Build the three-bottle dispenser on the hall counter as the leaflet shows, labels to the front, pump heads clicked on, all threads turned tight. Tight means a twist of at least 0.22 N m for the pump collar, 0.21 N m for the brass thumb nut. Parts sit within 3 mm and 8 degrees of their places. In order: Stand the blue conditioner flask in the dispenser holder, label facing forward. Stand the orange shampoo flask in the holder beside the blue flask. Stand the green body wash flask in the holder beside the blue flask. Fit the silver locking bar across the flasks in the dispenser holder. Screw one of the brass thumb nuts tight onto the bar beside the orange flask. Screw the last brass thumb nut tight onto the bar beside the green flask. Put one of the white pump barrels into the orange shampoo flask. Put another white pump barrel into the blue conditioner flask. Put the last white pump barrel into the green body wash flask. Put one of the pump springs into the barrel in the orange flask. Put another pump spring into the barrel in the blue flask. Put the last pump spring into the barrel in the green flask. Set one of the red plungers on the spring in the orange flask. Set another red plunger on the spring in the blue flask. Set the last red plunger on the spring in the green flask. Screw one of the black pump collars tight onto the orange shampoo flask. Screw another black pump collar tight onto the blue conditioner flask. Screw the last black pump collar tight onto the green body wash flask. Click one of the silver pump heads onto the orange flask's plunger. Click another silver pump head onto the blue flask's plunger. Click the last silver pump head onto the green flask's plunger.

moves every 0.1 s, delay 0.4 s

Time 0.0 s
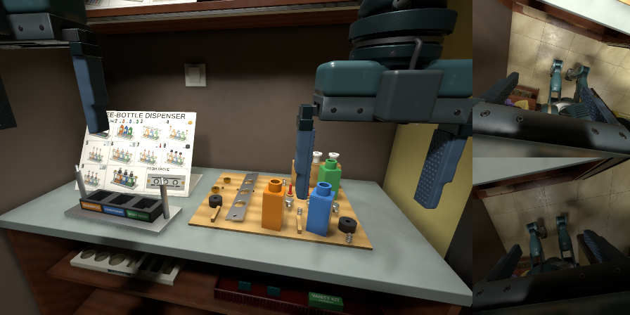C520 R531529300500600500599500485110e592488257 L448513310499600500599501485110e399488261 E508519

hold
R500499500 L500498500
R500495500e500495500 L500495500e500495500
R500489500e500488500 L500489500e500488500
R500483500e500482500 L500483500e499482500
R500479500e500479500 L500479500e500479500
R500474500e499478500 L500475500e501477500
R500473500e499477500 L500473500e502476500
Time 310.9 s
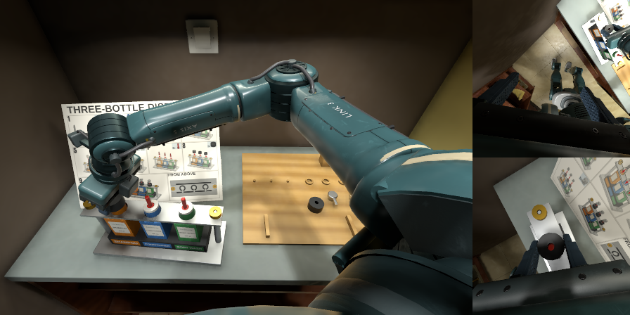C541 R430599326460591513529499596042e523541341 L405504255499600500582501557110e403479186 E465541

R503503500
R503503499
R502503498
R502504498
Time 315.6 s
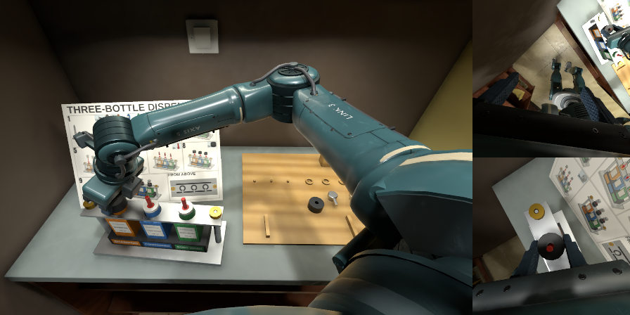C541 R430601326460591513531500595042e524543341 L405504255499600500582501557110e403479186 E465541

hold
R500500500500500500500
hold
hold
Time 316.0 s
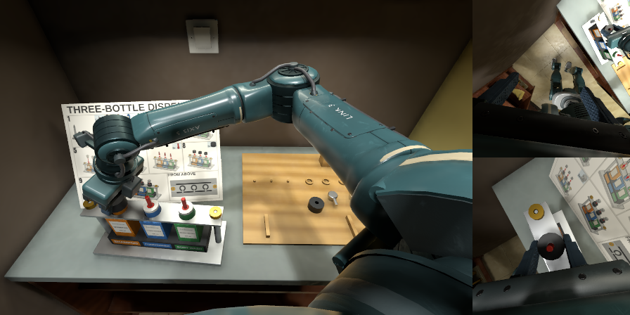C541 R430601326460591512531501595042e524543341 L405504255500600499582501557110e403479185 E465541

hold
hold
R500500500500500500510
hold
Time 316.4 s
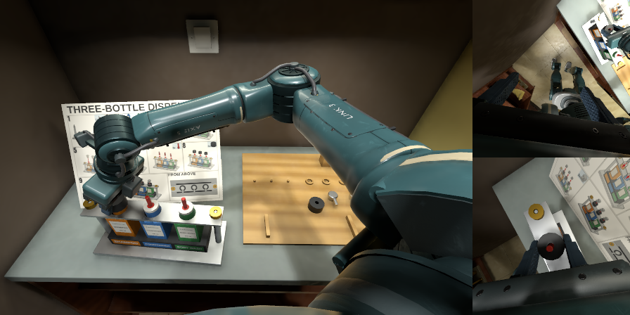C541 R430601326460591512531501595042e525543341 L405504255500600499582501557110e403479185 E465541

hold
hold
R500500500500500499500
R500501500499500494500
R500501500497500489500
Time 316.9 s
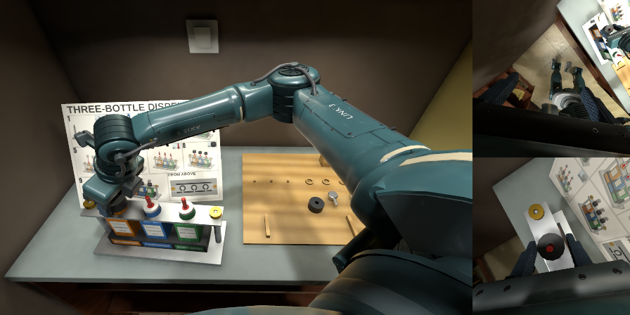C541 R430601326460591512531501595052e524543341 L405504255500600499582501557110e403479185 E465541

R500501500496500487500
R501500500496500486500
R501500500496500486500
R501500500496500486500
R501500499496500486500
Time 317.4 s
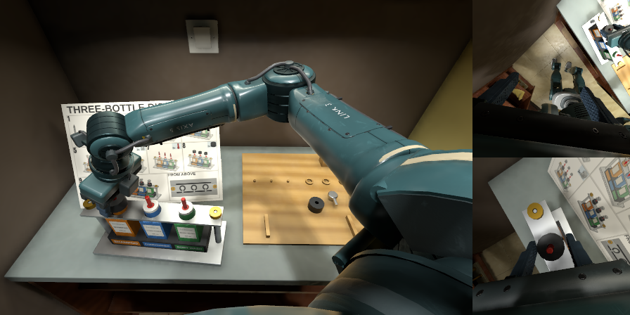C541 R430601326467594510531501595052e521542340 L405504255500600499582501557110e403479185 E465541

R501500499496500486484
hold
R500500500499500497500
hold
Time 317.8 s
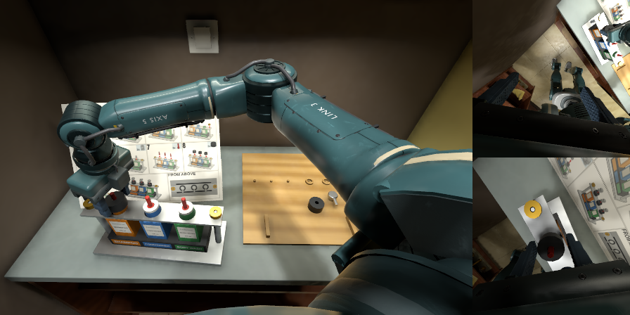C541 R431601326486599504532500595052e512540337 L405504255499600499582501557110e403479185 E465541

R501500500500504500500
R500500500500524500500
R500500500500545500500
R500500500500556500500
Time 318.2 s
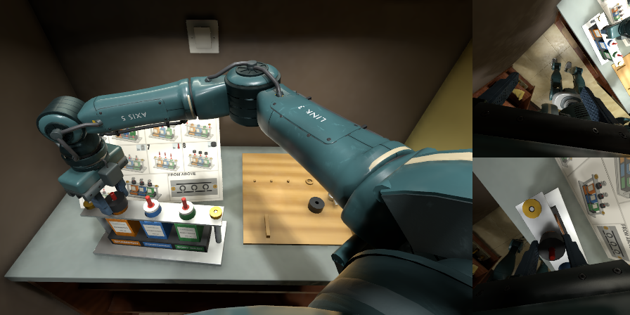C541 R431601326499600500531500595043e507540334 L405504255500600499582501557110e404479185 E465541

R501501500500559501500
R500501500499559501500
R500501500499559501500
R499501499500559501500
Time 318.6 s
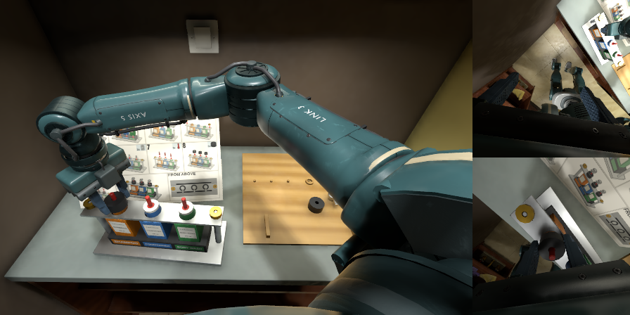C541 R431601326499600501567500574042e506540334 L405504255500600499582501557110e403479185 E465541

R499501499500559502500
R498501500500559502500
R498501500500557502500e501498501
R498501500500544502500
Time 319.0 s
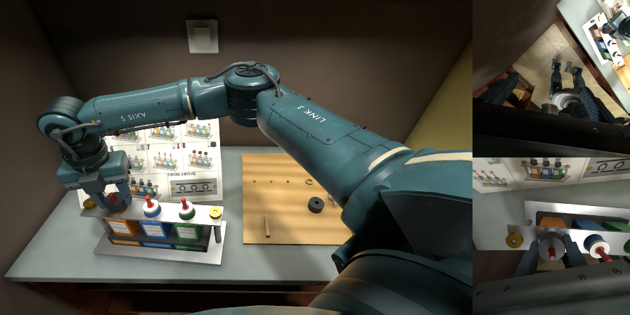C541 R431601326500600501600500499042e506540334 L405504255500600499582501557110e403479185 E465541

R498501500500529502500
R497501500500521502500
R497501500500520502500
R497501500501520502500
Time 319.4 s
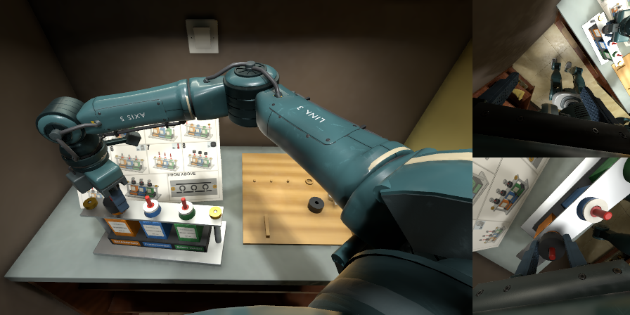C541 R431601326501600500575500433042e506540334 L405504255500600499582501557110e403479185 E465541

R497501501501522502500
R497501501501535502500
R497501501501549502500
R497501501501557502500
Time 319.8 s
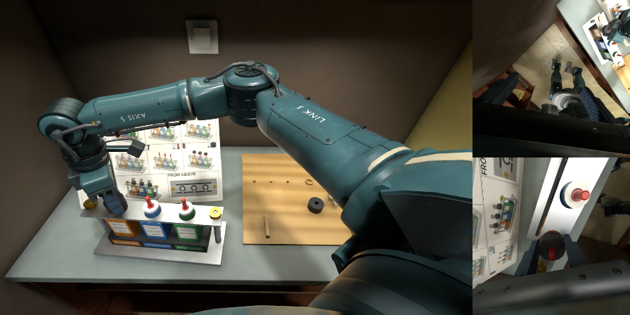C541 R431602326500600500546499411042e506540334 L405505255499600500582501557110e403479185 E465541

R497501502501559502500e499496499
R497501502501560501500
R497501502501559501500
R498501503501559501500
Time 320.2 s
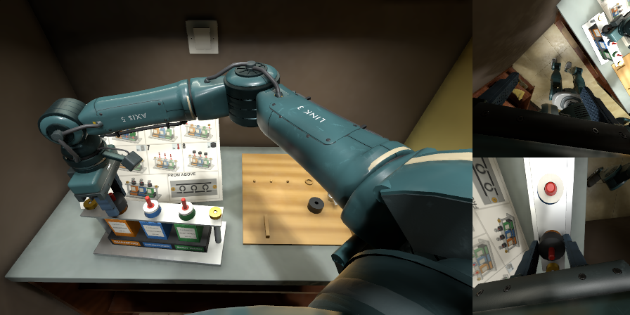C541 R431602326500600499499499400042e506540334 L405505255499600500582501557110e403479185 E465541

R498501503501559501500
R498501504501559501500
R499501504501559501500
R499501504501560501500
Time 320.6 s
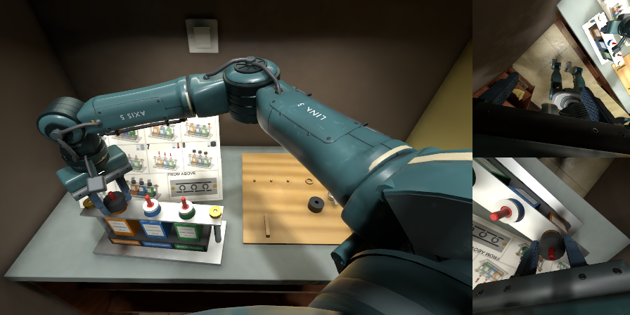C541 R431601325500600499419499442042e506538334 L405504255500600500582501557110e403479186 E465541

R500501504501559501500
R500501504501560501500
R501501503501556501500e500494500
R501501503501536501500
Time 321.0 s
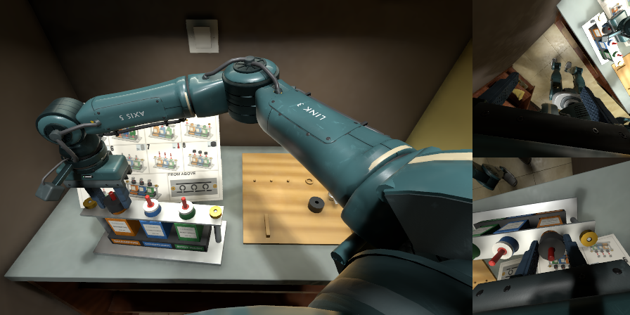C541 R431601325500600500402500521042e506538334 L405504255500600500582501557110e404479186 E465541

hold
hold
hold
R500501503500500500510
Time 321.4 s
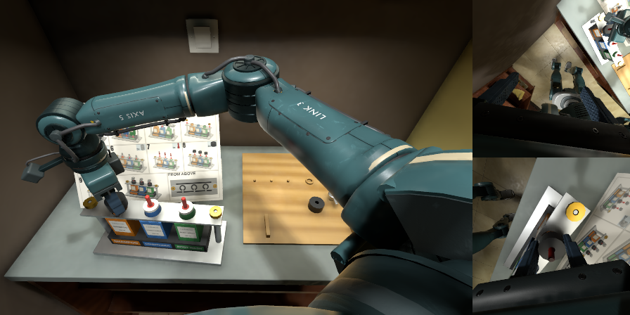C541 R431601325499600500447499585042e506536334 L405504255500600500582501557110e404479186 E465541

hold
hold
hold
R500499500501487500500
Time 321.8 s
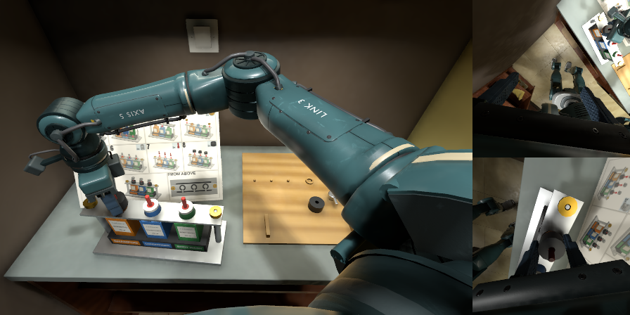C541 R431601326499600500452500588044e506536334 L405504255500600500582501557110e404479186 E465541

R500499500501464499500
R500500500500446499500
R500501500500439499500
R500500500500439500500
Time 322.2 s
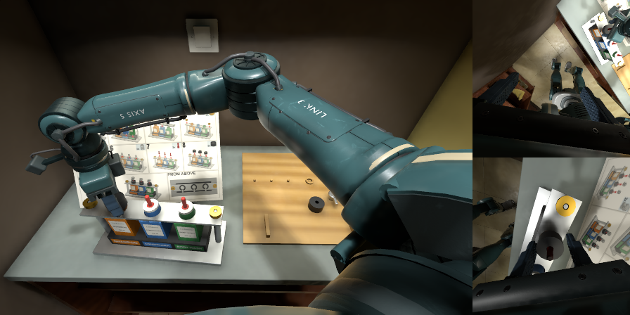C541 R431602326499600500447499585052e506536334 L405504255500600499582501557110e404479186 E465541

R500500500500439500500
R500500500500438500500
R500500500500439499500
R500500500501439499500
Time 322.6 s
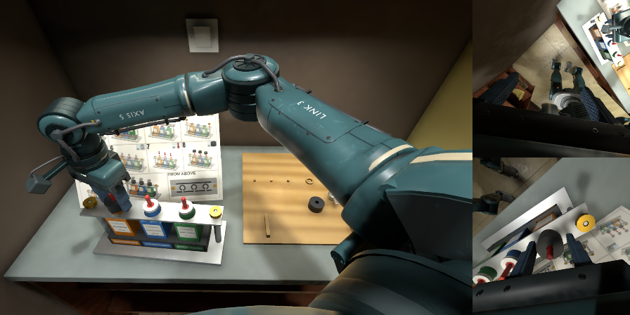C541 R431601326499600500402499520052e506537334 L405504255500600499582501557110e404479186 E465541

R500500500501439499500
R500500500500438500500
R500500500500439500500
R500500500500440499500
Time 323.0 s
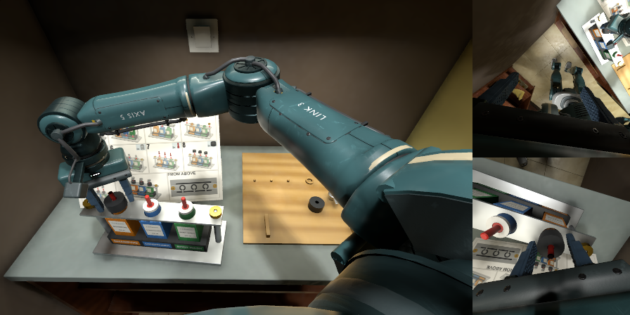C541 R431601326499600500422500438052e506538334 L405504255500600499582501557110e404479185 E465541

R500500500500439499500
R500500500500438499500
R500500500500439500500
R500500500500438499500
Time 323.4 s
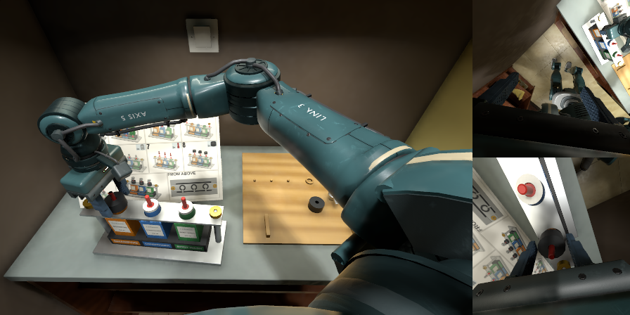C541 R431601326499600501497501400052e506539334 L405504255500600499582501557110e404479185 E465541

R500500500500439499500
R500500500500439499500
R500500500500439500500
R500500500500439500500
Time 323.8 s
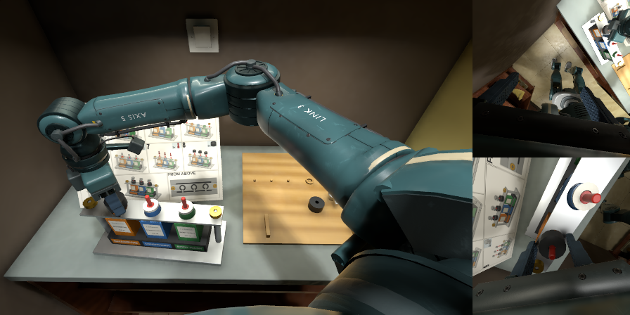C541 R431601326499600500575501434052e506539334 L405504255500600499582501557110e404479186 E465541

R500500500500439499500
R500500500501438499500
R500500500501439499500
R500500500500452499484
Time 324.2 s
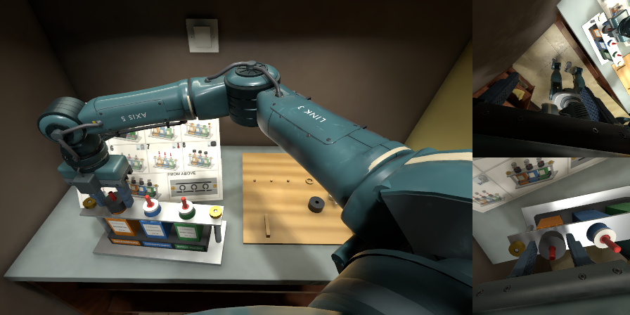C541 R431601326499600500599501515052e507540334 L405504255500600499582501557110e404479186 E465541

R500500500500476499500
R500501500500493500500
hold
R500501500500513500500
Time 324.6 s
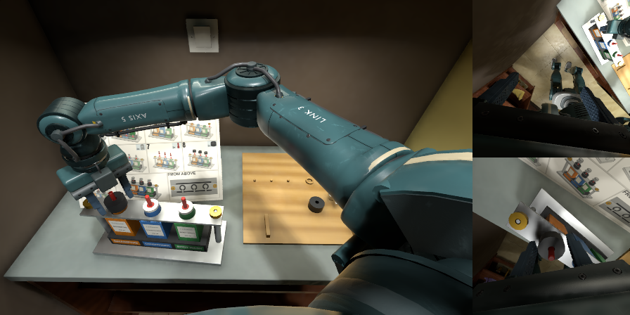C541 R431601326499600501557500582048e506540334 L405504255500600499582501557110e404479186 E465541

R500501500500536501500
R500501500500554501500e499497500
R500501500500561501500
R499501500500561501500
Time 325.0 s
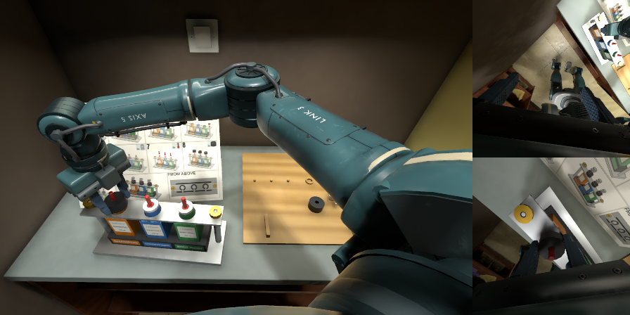C541 R431601326499600501553500585042e506540334 L405504255500600500582501557110e404479186 E465541

R499501500500562502500
R499501500500562502500
R499501500500561502500
R498501500500561502500
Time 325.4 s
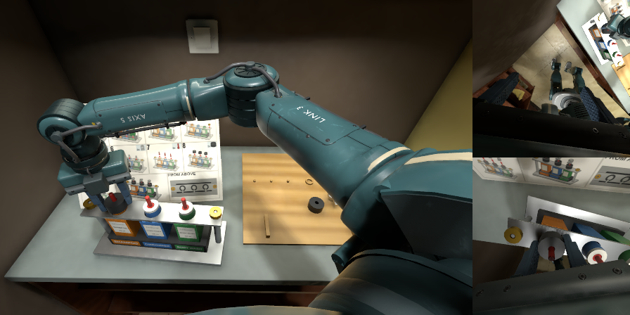C541 R431602326500600501596500526042e506540334 L405504255500600500582501557110e403479185 E465541

R498501500501562502500
R498501500501561502500e501497501
R498501501501561502500
R498501501501562502500
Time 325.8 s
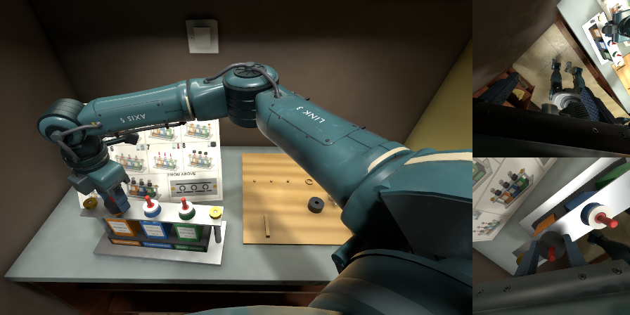C541 R431602326501600500575499434042e506540334 L405504255500600500582501557110e403479185 E465541

R498501501501562502500
R498501502502561502500
R498501502502562501500
R498501502501561501500
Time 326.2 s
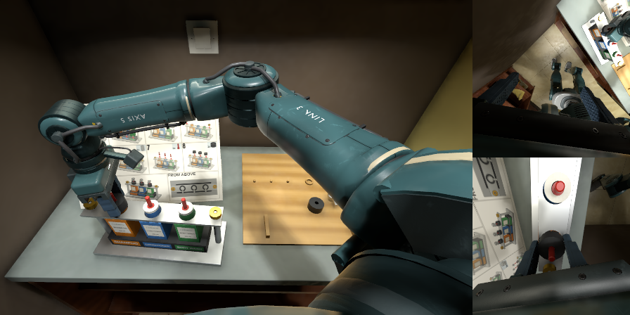C541 R431602326500600499498499400042e506540334 L405505255499600500582501557110e403479185 E465541

R499501502501561501500e501497500
R499501503501561501500
R499501503501562501500
R499501503501562501500
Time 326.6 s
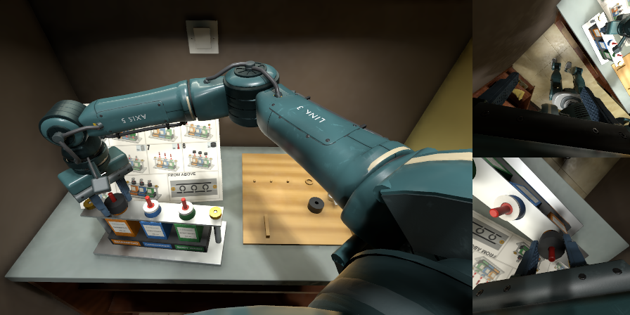C541 R431603326500600499429499430042e506540334 L405504255499600500582501557110e403479185 E465541

R499501503501562501500
R500501503501562501500e500496500
R500501503500562501500
R500501502500548501500
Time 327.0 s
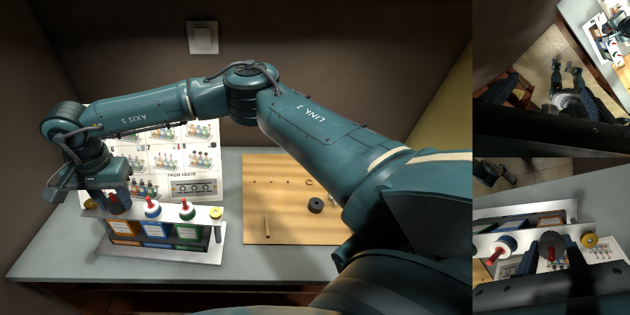C541 R431603325499600500402499520042e506539334 L405505255500600500582501557110e403479185 E465541

R500501502500525500500
hold
R500501502501501500500
hold
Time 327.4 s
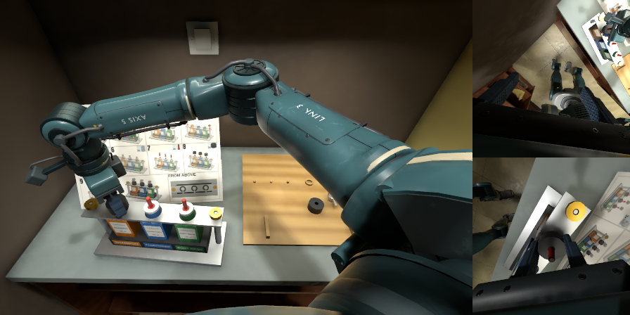C541 R431604326499600500442500582042e506539334 L405505255500600500582501557110e403479185 E465541

hold
R500501502500500500510
hold
hold
